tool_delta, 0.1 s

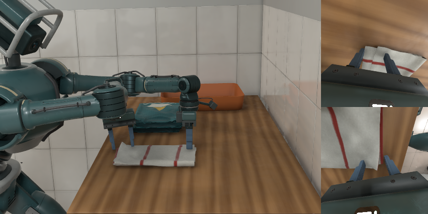R -150 542 1459, 9 100 1, -99 9 -14, 56. L 85 543 1455, -1 100 -8, -7 -8 -99, 57. Base. Camera 564, -1 27 96, 100 3 0

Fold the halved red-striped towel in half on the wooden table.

R500500502 L500500502 B500500500
